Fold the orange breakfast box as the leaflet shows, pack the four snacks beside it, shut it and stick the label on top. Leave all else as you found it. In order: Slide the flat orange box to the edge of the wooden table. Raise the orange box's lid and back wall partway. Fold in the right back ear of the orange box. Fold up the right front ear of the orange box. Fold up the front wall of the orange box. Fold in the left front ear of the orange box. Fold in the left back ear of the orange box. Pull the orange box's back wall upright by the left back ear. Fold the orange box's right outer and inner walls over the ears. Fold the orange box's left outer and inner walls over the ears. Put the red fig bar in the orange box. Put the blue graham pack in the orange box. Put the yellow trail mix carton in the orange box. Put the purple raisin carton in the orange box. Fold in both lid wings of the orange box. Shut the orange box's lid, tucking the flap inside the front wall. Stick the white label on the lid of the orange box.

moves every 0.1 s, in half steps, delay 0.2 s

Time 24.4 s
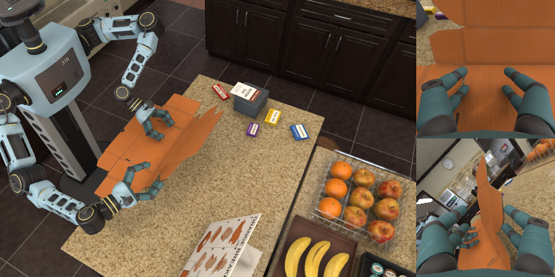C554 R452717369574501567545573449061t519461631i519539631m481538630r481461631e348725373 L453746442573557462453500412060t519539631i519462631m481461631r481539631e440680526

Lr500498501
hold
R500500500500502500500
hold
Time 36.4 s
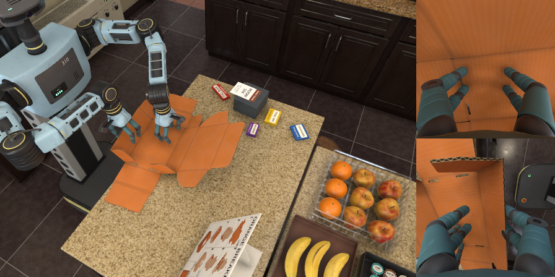C554 R420737427514599493412515545053t519465631i519535631m481538632r481465631e362683374 L458749440508600496455500411060t519539631i519462631m481461631r481540631e439682517

R505566490m500492499 Lm500487500
R500564496501500506500m500491499 Lm500489500
R500554500i500499500m500491499 Lm500491500
R500538500i500501500m500491500 Lm500492500
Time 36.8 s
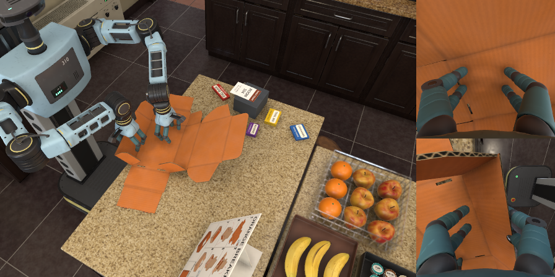C554 R422746425500600500411500546051t519465631i519532631m481537630r481465631e364689375 L458749440508600495455499411060t519539631i519462631m481457631r481538631e439682517

R500522500500500500500i500502500m500492500 L499510506m500493500r500501500
R500518500 L499490506m500494500
L500464504m500495500
L497426506500496504500m500501500e495464508
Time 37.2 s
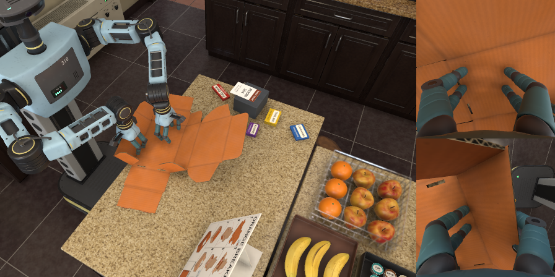C554 R422749425501600500411501546051t519465631i519533631m481533630r481465631e364691375 L458749440508600496454500411060t519539631i519462631m481457631r481538631e439682517

Rt500500501m500495501 L495396510499492508500m500507500e493454511
Rr500500501 L488400525498478522500m500508500e496460526
L480422542495464538500m500507500
L473454560493448554500
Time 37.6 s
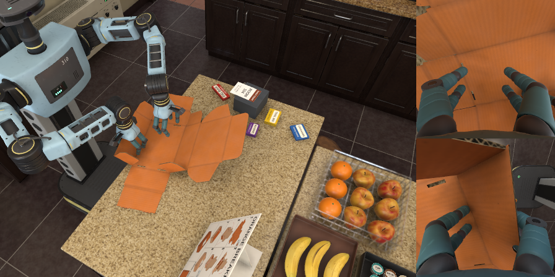C554 R422749425502600499411502546051t519466631i519534631m481533631r481466631e364690375 L457734442504600495459497409060t519539631i519462631m481457631r481539631e438676519

L468478571492438566500
Rm500496500 L463492579492432572500
L463496581491430576500
Rr500499501 L461498583491428576500
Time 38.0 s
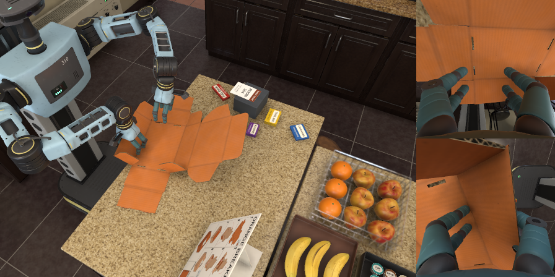C554 R422749425502600499411503546051t519466631i519534631m481534631r481466631e364690375 L451728453474596486493484402060t519539631i519462631m481461631r481539631e440678532

L461498583491428576500
Rt499499501 L463498579492434570500
L466498569492442564500
L473500552494456550500
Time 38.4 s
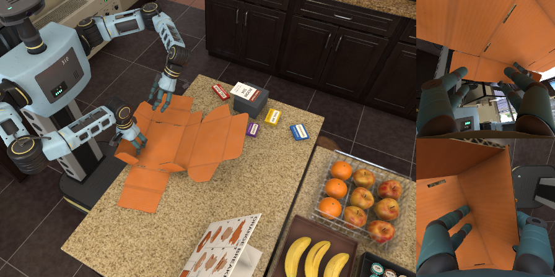C554 R422749425503600499411503546051t519466631i519534631m481534631r481466631e364690375 L444727466448577464539485409060t519539631i519462631m481461631r481539631e437686553

Rm500496500 L483502533497472534500
L492502517498484518500
hold
hold
